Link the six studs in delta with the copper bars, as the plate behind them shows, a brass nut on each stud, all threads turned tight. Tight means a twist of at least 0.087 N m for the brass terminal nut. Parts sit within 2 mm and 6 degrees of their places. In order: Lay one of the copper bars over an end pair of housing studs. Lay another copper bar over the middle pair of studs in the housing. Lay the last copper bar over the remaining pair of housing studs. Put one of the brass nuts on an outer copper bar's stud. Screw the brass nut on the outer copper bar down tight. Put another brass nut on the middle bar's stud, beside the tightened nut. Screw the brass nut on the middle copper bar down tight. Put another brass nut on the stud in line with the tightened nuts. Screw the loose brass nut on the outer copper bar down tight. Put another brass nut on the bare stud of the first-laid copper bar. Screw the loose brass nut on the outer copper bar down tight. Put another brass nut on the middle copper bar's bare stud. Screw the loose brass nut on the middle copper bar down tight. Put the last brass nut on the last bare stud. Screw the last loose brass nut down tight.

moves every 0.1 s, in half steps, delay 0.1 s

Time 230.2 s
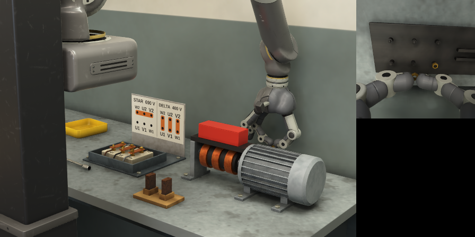C515 R570621649501600506423497563002t500485658i530600673m500511661r470600674e531481588

R428430481500468500500
R420442482499458501500
R413452483499452501500
R409460485499448501500
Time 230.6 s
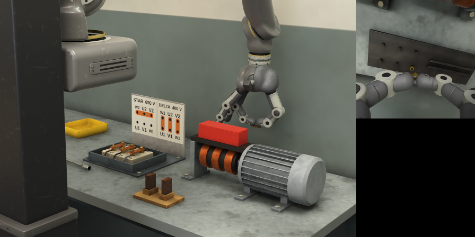C515 R554606645500600507410497543002t500485658i530600673m500511661r470600674e526463582

R403468488499446501500
R400474491499446501500
R401482494499448501500
R401488497499454501500
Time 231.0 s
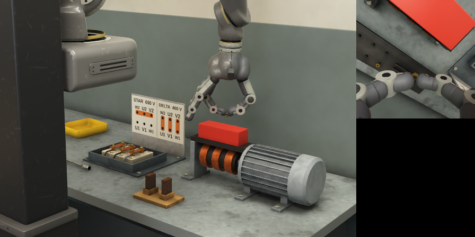C515 R530598643497600505400497498002t500485658i530600673m500511661r470600674e518450580

R397494501500464500500
R397500504500474500500
R398506508499484501500
R400512512
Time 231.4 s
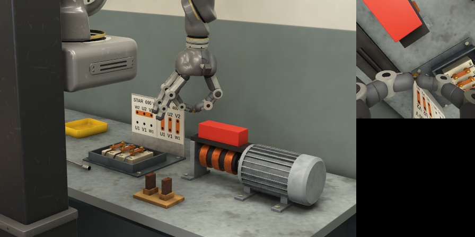C515 R510597643496600505403498474002t500485658i530600673m500511661r470600674e512447584

R400518515
R402524516500500500500
R405532519
R409540520
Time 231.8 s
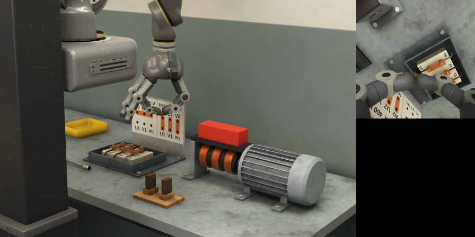C515 R488601647496600504404497471002t500485658i530600673m500511661r470600674e501446596

R416548524
R425556524
R437564522
R454564515
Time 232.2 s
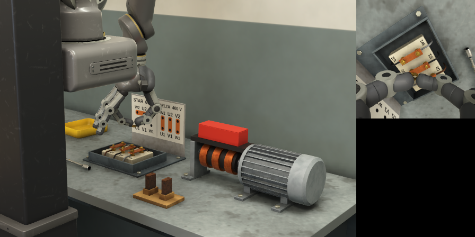C515 R469612652496600504404497471002t500485658i530600673m500511661r470600674e488453611

R475552510
R490536505
R499518501
hold
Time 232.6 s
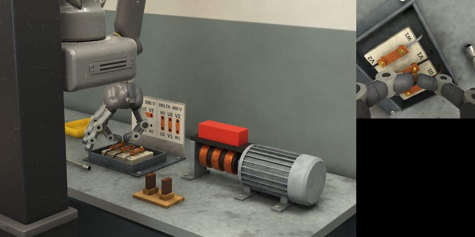C515 R463624655496600504404497472002t500485658i530600673m500511661r470600674e481462621

hold
hold
hold
R500506500
R501510499
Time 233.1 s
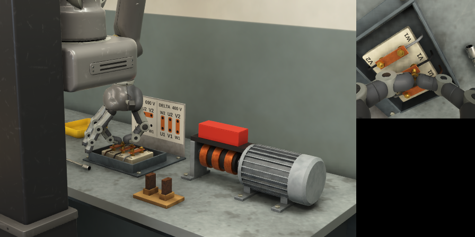C515 R463624655496600504404497471002t500485658i530600673m500511661r470600674e480463621

R500510500
R500508500
R500506500
R500504500
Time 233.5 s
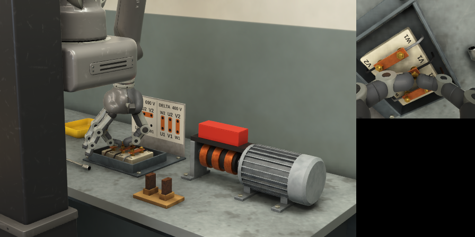C515 R463626655496600504404497471002t500485658i530600673m500511661r470600674e480464622

hold
hold
R500502500499546501500t500505497i500499501m500492495
R500502500497594500500t500506497i500497502m500490495r500498501
R500502500497610500500i500496502r500496502
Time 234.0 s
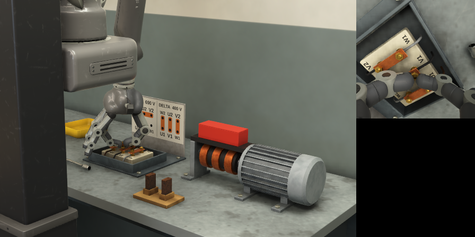C515 R463627655496600504401497485002t500485658i530600673m500511661r470600674e478464623

R500502500496610502500r500496502
R500502500496610502500i500497501
R500502500497610503500
R500502500499610501500
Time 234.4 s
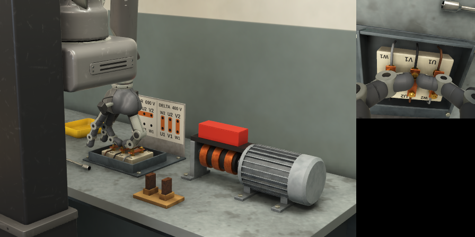C515 R463627655499600503424497565002t500485658i530596675m500511661r470596676e468463625

R501502499499610501500
R501502499500610503500
R500502500500610503500
R500502500500610500500
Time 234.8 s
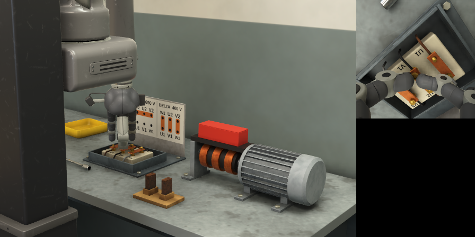C515 R463627655500600503499497600002t500485658i530595676m500511661r470596676e462463626

R500502500500612500500
R500502500500610500500
R500502500500610500500
R500502500500610500500
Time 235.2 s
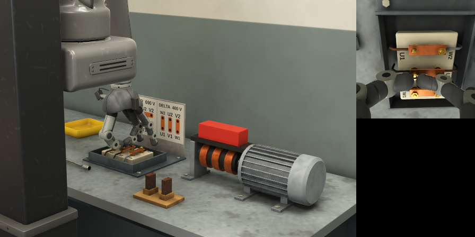C515 R463627655502600502575497566002t500485658i530595676m500511661r470596676e453463626

R500502500500610500500
R500502500500610500500
R500502500500610500500
R500502500500610500500
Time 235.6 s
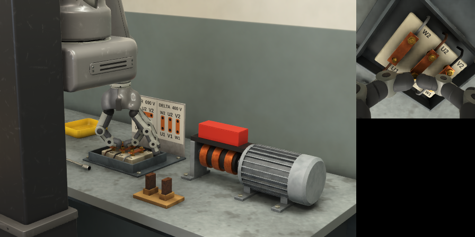C515 R463627655503600499597497477002t500485659i530595676m500511661r470596676e440466627

R500502500500610500500
R500502500500610500500
R500502500500604500500t500505497m500493496r500499500
R500502500500574500500t500501499m500497499
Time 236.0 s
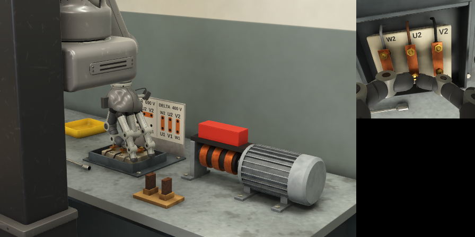C515 R463627655501600498555497417002t500485659i530595676m500511661r470596676e431469627

R500500500500540500500t500499500m500501500r500501500
R500500500499516499500t500497500m500502500r500501500
Rt500496500m500504500
R500502500500500500500t500498500i500508496r500508496
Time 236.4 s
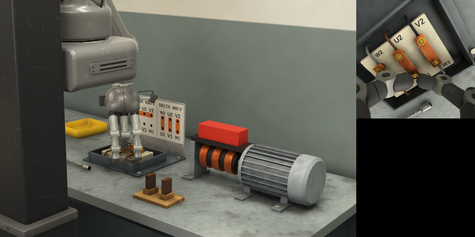C515 R463627655501600497520497402004t500484658i530595676m500512661r470596676e425471627

Ri500516491r500517490
Ri500517491m500501499r500518489
R499498499500492500500i500515491m500500499r500516489
R499498499500452500500i500512491r500513491
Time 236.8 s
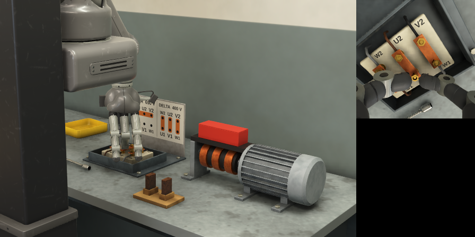C515 R463627655501600497521497402009t500482658i530611667m500515660r470613666e425471627

R500500500500412500500i500511492r500509493
R503500500500396500500
R501500501500392500500
R500500500500392500500i500502498r500501499
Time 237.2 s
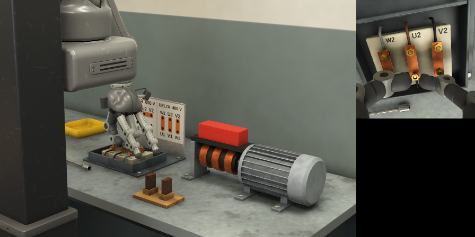C515 R463627655502600498570497429009t500482658i530623658m500515660r470624658e432468627

R500498500500392500500i500501499
R500500500500392500500
R500500500500392500500
R500500500500392500500
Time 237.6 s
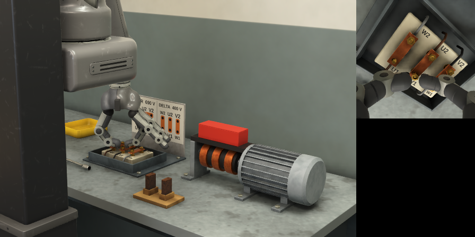C515 R463627655503600500600497506009t500482658i530624657m500515660r470624657e444465627

R500500500499394501500
R501500499499394501500
R500500500500392500500
R500500500500394500500
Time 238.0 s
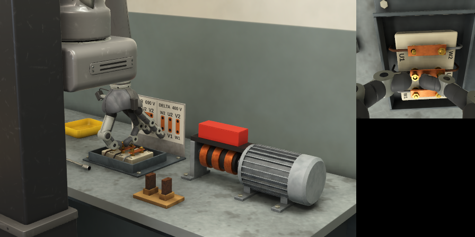C515 R463627655502600502562497579009t500482658i530625657m500515660r470624657e454463627

R500498500500394500500
R500498500500394500500
R501500499500392500500
R501500499500392500500
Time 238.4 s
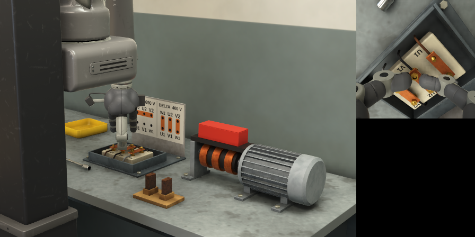C515 R463627655500600503483497598009t500482658i530625657m500515660r470624657e463463626

R500500500500392500500
R500500500500394500500
R500500500500398500500t500505500m500496500
R501500499499424499500m500495500
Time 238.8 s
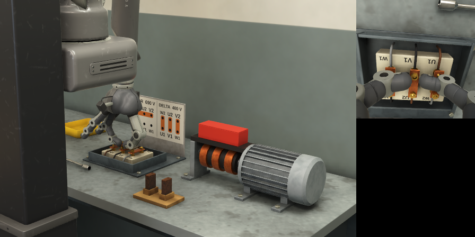C515 R463627655497600502415497552009t500482658i530625657m500515660r470624657e472464624

R501500499499462499500t500505500m500495500
R500500500500526500500t500505500m500499500
R500502500501584501500t500501498i500499501m500497498
R499502501500608500500t500502497i500495505m500493496r500495504
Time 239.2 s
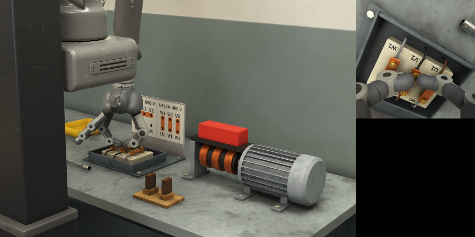C515 R463627655497600501404497528002t500486659i530625657m500512661r470624657e475464624

R499500501500610500500t500504496i500493506m500490494r500493506
R500500500500608500500i500493506r500492506
R500500500500608500500t500506496i500492506r500492506
R500500500500608500500i500492506r500492506
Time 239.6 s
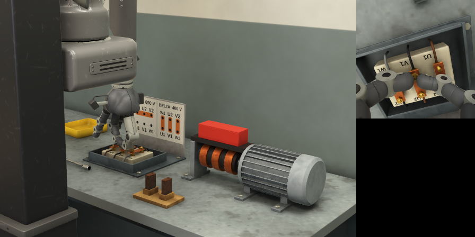C515 R463627655499600503458497590003t500485658i530619662m500511660r470618662e466463625

R500500500500608500500i500492506r500492505
R501498499500608500500i500492505r500492505
R501498499500606500500i500493505r500492505
R501500499500608500500i500495503r500492505
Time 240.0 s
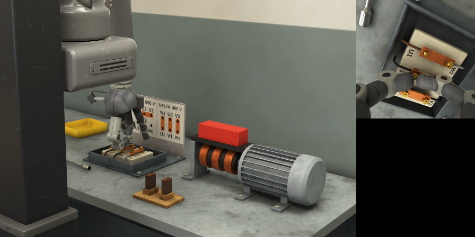C515 R463627655501600503540497592002t500485658i530609669m500511660r470608669e457463626

R500500500500608500500i500496502r500492505
R500500500500608500500i500500499r500493504
R500500500501606499500i500498501
R500500500501606499500i500495502r500498501
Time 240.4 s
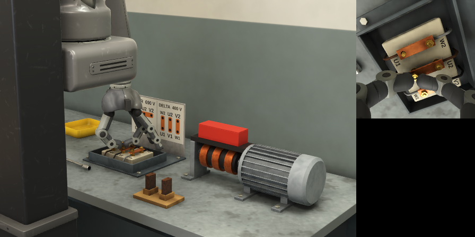C515 R463627655502600501595498530002t500485658i530603673m500511660r470599675e449464627

R500500500500608500500
R500500500500608500500
R500500500500606500500i500495502r500499500
R499500499500606500500
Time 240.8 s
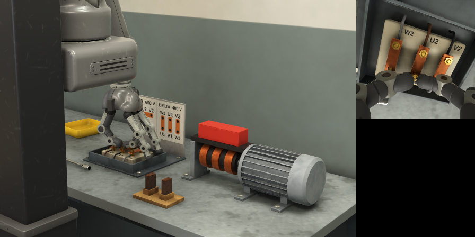C515 R463627655502600499586497449002t500486658i530598675m500511660r470597676e437467627

R500500500500602500500t500505497i500498501m500493496
R500500500500576500500t500502499i500502499m500498499r500501500
R500498500500546500500t500499500i500503499m500501500
R500498500500520500500t500497500m500502500
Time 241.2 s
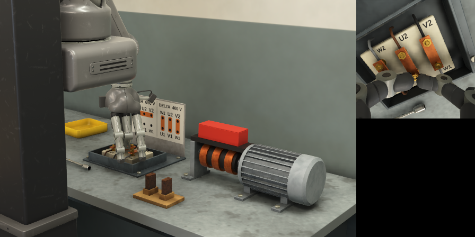C515 R463627655500600497529497404003t500486658i530596676m500511660r470597676e427471627

Rt500496500m500503500
Rt500498500i500503498r500503498
Ri500514491r500514491
R501502499499492499500i500518489r500520487
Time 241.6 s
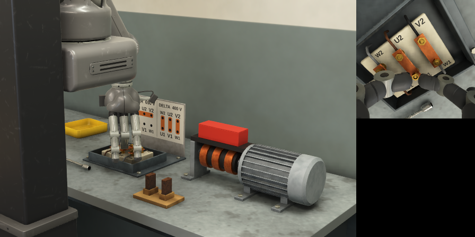C515 R463627655500600497520497402008t500483658i530600674m500514661r470599675e426471627

R501500499499454499500i500519488
R500500500500410500500i500513491r500512491
R501500499501392501500i500507494r500509493
R501500499500392500500i500503497
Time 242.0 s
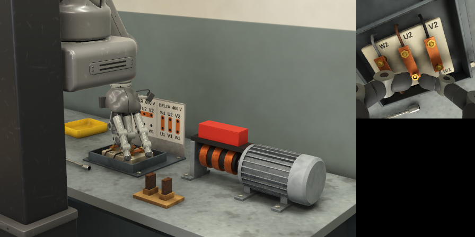C515 R463627655502600498562497422009t500483658i530622660m500515661r470619662e433468627

R500498500500392500500i500503497r500504497
R499498501500392500500i500503497
R500500500500392500500
R501500501500392500500
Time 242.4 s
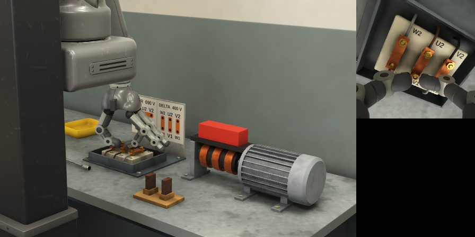C515 R463627655503600500599497485009t500483658i530621661m500515661r470625657e442465627

R501500501500392500500i500503497
R500500500500392500500
R500500497499394501500i500503497
R500500497499394501500i500503497
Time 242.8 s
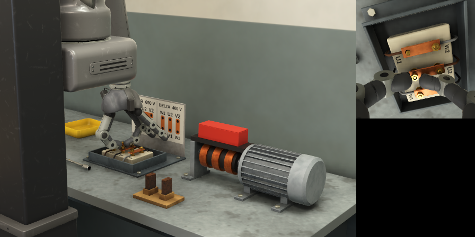C515 R463627655502600503569496572009t500483658i530619662m500515661r470624657e454463627

R500500500500392500500i500503497
R500498500500392500500i500503497
R500498500500392500500
R500500500500394500500i500505496
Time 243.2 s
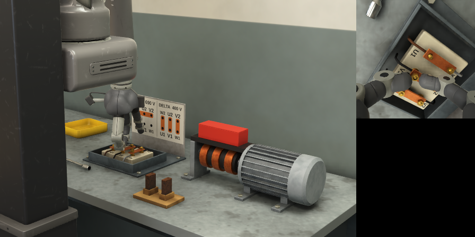C515 R463627655500600503491497600009t500483658i530616664m500515661r470624657e463463626

R501502499500394500500i500506495
R501500499500392500500i500506495
R500500500500392500500i500505496
R500500500500398500500t500504500i500506495m500495500
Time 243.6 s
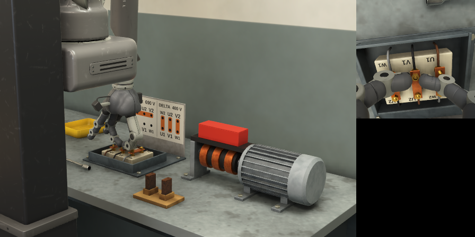C515 R463627655498600502426497567009t500483658i530619662m500515661r470624657e470464625

R500500500500424500500t500505500m500494500
R501500501500462500500t500505500
R500500500500526500500t500500499m500498499
R500500500500584500500t500501498i500500499m500495497
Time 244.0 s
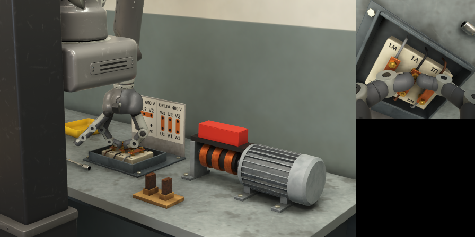C515 R463627655497600501401497516003t500486659i530623658m500512661r470624657e477465623

R500502500500608500500t500503497i500497503m500492495r500496504
R500500500500610500500t500505497i500493506m500490494r500493506
R501500499500608500500i500492506r500491507
R501500499500608500500t500506497i500491507r500490507
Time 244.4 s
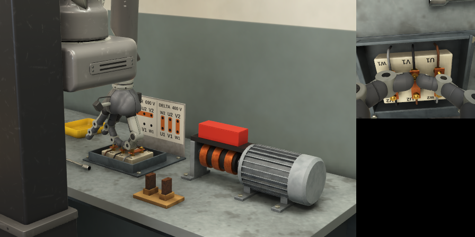C515 R463627655498600503438497579003t500485658i530619662m500511661r470620661e468464625

R501500499500608500500i500493505r500493505
R501500499500608500500i500494504
R501500499500608500500
R501500499500608500500i500496502r500502498
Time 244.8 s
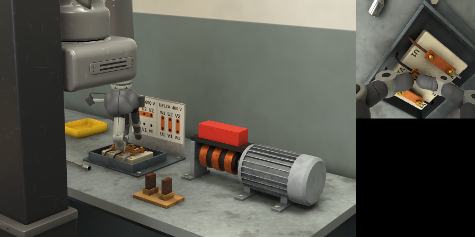C515 R463627655501600503518497598002t500485658i530609669m500511661r470606672e460463626

R501500499500608500500i500496502
R501500499500608500500i500495503r500503498
R501500499500608500500i500494503
R500500497500608500500
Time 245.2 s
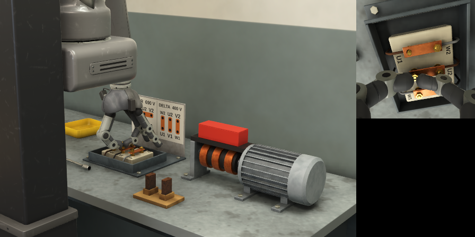C515 R463627655503600502586497551002t500485658i530604672m500511661r470603673e451464627

R500500497500608500500
R500500497500608500500i500497501
R500500497500608500500i500496501
R499500499500608500500
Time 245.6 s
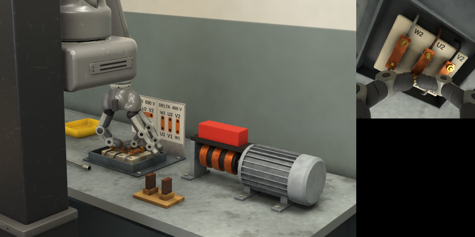C515 R463627655502600499595497469002t500485658i530599675m500511661r470605672e440466627

R499500499500608500500
R499500499500602500500t500504498i500499501m500493496r500502499
R499500499499576499500t500501499i500501500m500497499r500501499
R500500500499546499500t500499500m500501500r500499500
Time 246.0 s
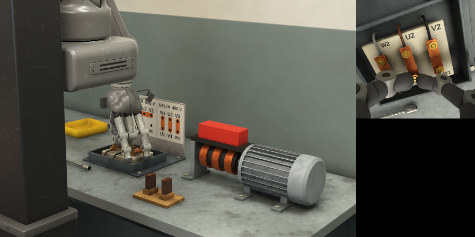C515 R463627655500600497534497406002t500485658i530595676m500511661r470605672e426471627

R500500500501520499500t500498500m500502500r500499500
Rt500496500m500504500
R500500500500500500500t500498500i500508496r500507496
Ri500517491r500513491
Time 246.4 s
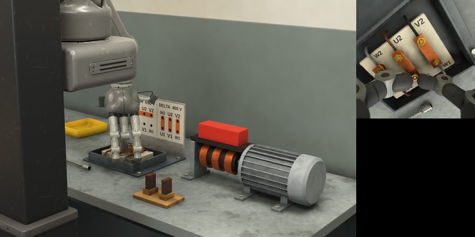C515 R463627655501600497520497402006t500484658i530596676m500513661r470604672e425472627

Ri500517490m500501499r500514490
R500500500500492500500i500516489r500510492
R501500499500452500500i500512490r500509493
R501500499500410500500i500510492
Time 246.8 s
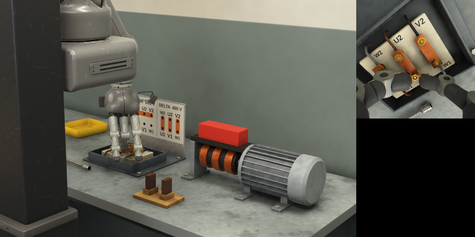C515 R463628655501600497527497404009t500482658i530616664m500515660r470619662e427471627

R503498500500392500500r500504496
R501498501500390500500r500504496
R500500500500392500500r500505496
R500500500500392500500r500503497
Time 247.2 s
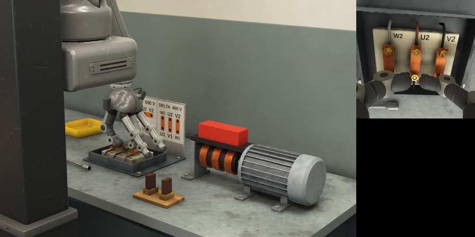C515 R463627655503600498584497446009t500482658i530624657m500515660r470621661e436467627

R500498500500390500500r500503497
R500498500500392500500
R500500500500392500500
R500500500499392501500
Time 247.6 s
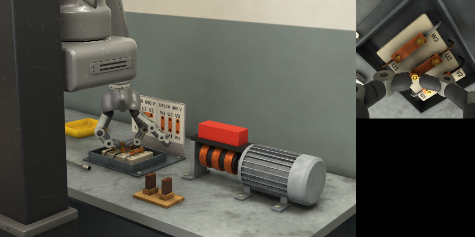C515 R463627655503600502592496538009t500482658i530624657m500515660r470624657e450464627

R500500500499392501500
R501500499500392500500
R501500499500392500500
R500500500500392500500
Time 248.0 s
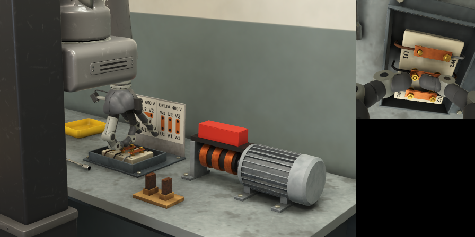C515 R463627655501600503542497591009t500482658i530624657m500515660r470624657e457463626

R500500500500392500500
R500500500500392500500
R500500500500392500500
R501500499500392500500
